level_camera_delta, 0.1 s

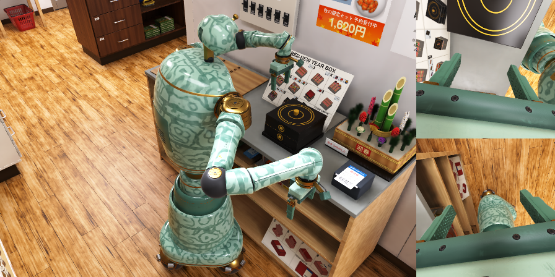R 280 954 760, 1 100 1, -72 1 -70, 110. L 302 864 1397, 1 100 0, -77 0 -64, 80. Base. Camera 1112, -2 65 76, 100 4 0

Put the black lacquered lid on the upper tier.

R500500500500500500500 L483493519500500501500
